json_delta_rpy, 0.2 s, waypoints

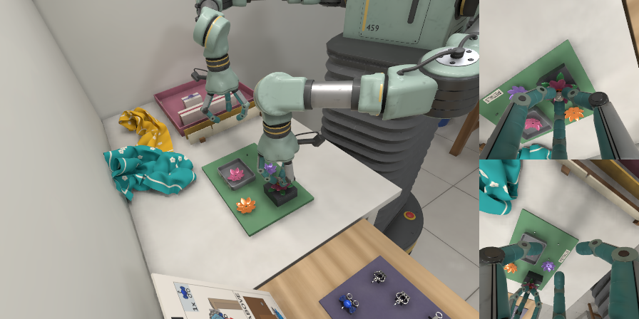R 520 -234 149, 0 0 -100, -98 22 0, 57, tips 0 -36 138, 32 18 138, -31 19 138. L 560 -1 71, 0 0 -100, 26 97 0, 11, tips 0 13 146, 11 -8 146, -12 -6 146. Base. Camera 902 329 562, -43 -62 -65, -74 66 -14

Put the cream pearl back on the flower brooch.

{"right": {"position": {"x": -0.1, "y": 0.1, "z": 0.0}, "thumb": {"thumb_x": 0.0, "thumb_y": -0.1, "thumb_z": 0.0}, "index": {"index_x": 0.0, "index_y": -0.1, "index_z": 0.1}, "middle": {"middle_x": 0.1, "middle_y": -0.1, "middle_z": 0.1}}, "left": {"position": {"x": 0.0, "y": -0.5, "z": -0.4}, "rotation": {"roll": 0.0, "pitch": 0.1, "yaw": -35.0}, "grip": 0.00, "thumb": {"thumb_x": -1.0, "thumb_y": -8.0, "thumb_z": -4.0}, "index": {"index_x": -8.0, "index_y": 5.0, "index_z": -4.0}, "middle": {"middle_x": 10.9, "middle_y": 6.1, "middle_z": -6.0}}, "base": {"forward": 0.1, "left": 0.2, "turn_left": 0.0}}
